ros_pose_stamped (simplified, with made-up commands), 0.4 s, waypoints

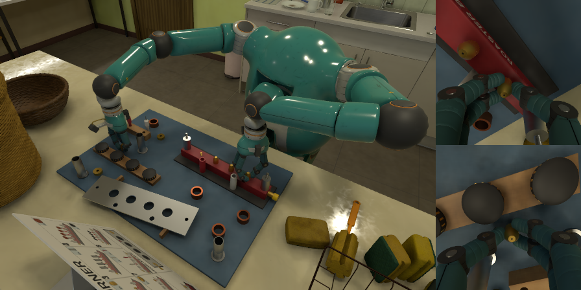R 605 -238 35, 0 0 -100, 3 -100 0, 6, tips 0 -11 145, 12 12 146, -12 12 146. L 385 154 65, 7 7 -100, -87 49 -3, 6, tips 0 11 145, 12 -12 146, -12 -12 146. Base. Camera 833 493 683, -50 -54 -67, -75 66 2
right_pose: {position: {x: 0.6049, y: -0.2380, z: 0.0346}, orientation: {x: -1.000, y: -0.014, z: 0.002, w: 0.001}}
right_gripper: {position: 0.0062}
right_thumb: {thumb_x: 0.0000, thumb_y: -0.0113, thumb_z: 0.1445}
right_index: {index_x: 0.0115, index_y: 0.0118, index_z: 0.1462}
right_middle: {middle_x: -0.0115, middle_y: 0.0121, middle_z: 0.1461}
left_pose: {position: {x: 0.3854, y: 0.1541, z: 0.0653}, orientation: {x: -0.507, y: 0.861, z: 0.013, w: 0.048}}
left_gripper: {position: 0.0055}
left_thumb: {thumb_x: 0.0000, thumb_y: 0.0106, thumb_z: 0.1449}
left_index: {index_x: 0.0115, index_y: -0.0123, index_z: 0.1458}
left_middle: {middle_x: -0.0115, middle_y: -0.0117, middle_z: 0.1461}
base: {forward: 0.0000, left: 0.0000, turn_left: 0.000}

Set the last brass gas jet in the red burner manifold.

right_pose: {position: {x: 0.6025, y: -0.2349, z: 0.0980}, orientation: {x: -0.993, y: -0.115, z: 0.002, w: 0.001}}
right_gripper: {position: 0.0000}
right_thumb: {thumb_x: 0.0000, thumb_y: -0.0004, thumb_z: 0.1396}
right_index: {index_x: 0.0115, index_y: 0.0027, index_z: 0.1430}
right_middle: {middle_x: -0.0115, middle_y: 0.0034, middle_z: 0.1427}
left_pose: {position: {x: 0.3854, y: 0.1540, z: 0.0653}, orientation: {x: -0.507, y: 0.861, z: 0.014, w: 0.048}}
left_gripper: {position: 0.0000}
left_thumb: {thumb_x: 0.0000, thumb_y: -0.0015, thumb_z: 0.1395}
left_index: {index_x: 0.0115, index_y: -0.0032, index_z: 0.1425}
left_middle: {middle_x: -0.0115, middle_y: -0.0030, middle_z: 0.1424}
base: {forward: -0.0002, left: 0.0000, turn_left: 0.000}
